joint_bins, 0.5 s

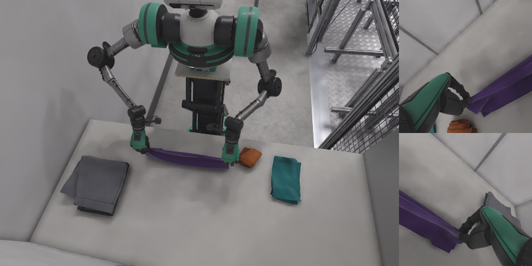R joints 48 63 -74 114 36 -59 62, 437 -220 935, -10 1 -100, 100 0 -10, 0, tips 16 36 125, 22 49 125, 9 51 125, -13 48 123, -28 49 109. L joints 6 28 -21 114 15 -80 29, 435 188 936, -11 1 -99, -99 0 11, 0, tips 11 -43 123, 21 -42 122, 9 -54 127, -12 -47 122, -28 -49 109. Torso joints 403. Base. Camera 855 219 1950, -47 -16 -87, -20 98 -8

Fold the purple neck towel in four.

133 106 128 91 143 133 108 0 128 128 128 128 128 128 128 128 128 128 128 128 128 128 128 149 118 122 91 132 134 119 0 128 128 128 128 128 128 128 128 128 128 128 128 128 128 128 128 128 128 128
